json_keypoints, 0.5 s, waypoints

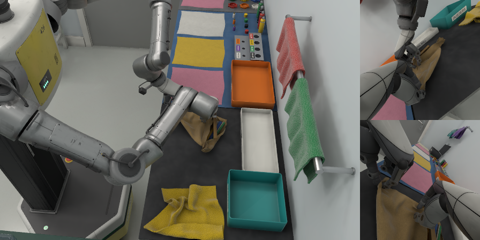R 641 106 16, 1 5 -100, 21 98 5, 2, tips 16 37 132, 18 62 134, 7 48 70, -11 45 62. L 519 129 24, 2 -1 -100, -99 10 -2, 0, tips 18 -44 133, 18 -59 134, 7 -49 68, -11 -46 60. Base. Camera 608 -766 1036, -5 64 -77, 100 7 0
{"right": {"points": [639.8, 99.9, 135.4, 639.0, 95.2, 15.0, 643.5, 116.4, 16.1], "thumb": [16.5, 37.0, 132.5], "index": [17.6, 61.9, 133.5], "middle": [7.2, 48.0, 70.2], "ring": [-10.7, 44.7, 62.5]}, "left": {"points": [516.9, 129.8, 144.4, 509.1, 130.1, 24.2, 529.0, 128.1, 24.6], "thumb": [17.6, -43.7, 132.6], "index": [17.8, -59.1, 133.7], "middle": [6.9, -48.8, 67.5], "ring": [-11.0, -46.4, 59.9]}, "base": [0.0, 0.0, 0.000]}

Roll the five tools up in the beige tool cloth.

{"right": {"points": [639.5, 101.3, 133.9, 638.5, 96.5, 13.6, 642.9, 117.1, 14.6], "thumb": [17.6, 53.2, 127.9], "index": [19.7, 46.7, 128.7], "middle": [7.2, 48.2, 69.4], "ring": [-10.8, 46.6, 61.5]}, "left": {"points": [517.5, 129.4, 145.3, 508.8, 129.7, 25.2, 529.2, 127.4, 25.5], "thumb": [18.4, -55.0, 128.5], "index": [19.8, -47.8, 129.2], "middle": [6.8, -48.8, 67.5], "ring": [-11.0, -46.4, 59.8]}, "base": [0.0, -0.1, 0.000]}
